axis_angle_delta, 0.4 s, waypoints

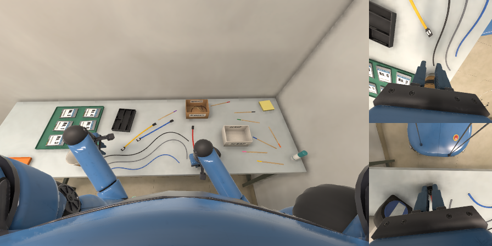R 313 -69 816, 0 0 -100, -24 97 0, 13. L 355 415 891, 12 8 -99, -98 -15 -13, 25. Base. Camera 98 1 1596, 51 1 -86, 2 -100 0

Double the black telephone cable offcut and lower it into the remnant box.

right position: 0.0 0.0 -0.3; rotation: 0.17 0.57 -0.81 0.2; gripper: 3.0
left position: 0.0 0.0 0.0
base: 0.0 0.0 0.0
